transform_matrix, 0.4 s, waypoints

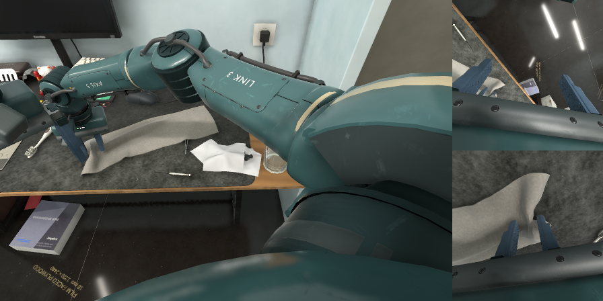R 655 -142 38, 18 2 -98, 35 93 8, 31. L 416 -25 241, 0 0 -100, 0 100 0, 110. Camera 84 -58 511, 47 -50 -73, -73 -68 0
right matrix: -0.920 0.350 0.175 0.655 0.359 0.933 0.023 -0.142 -0.155 0.084 -0.984 0.038; gripper: 0.031
left matrix: -1.000 0.000 0.000 0.416 0.000 1.000 0.000 -0.025 0.000 0.000 -1.000 0.241; gripper: 0.110

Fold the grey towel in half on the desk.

right matrix: -0.919 0.367 0.140 0.640 0.373 0.927 0.018 -0.181 -0.123 0.069 -0.990 0.089; gripper: 0.039
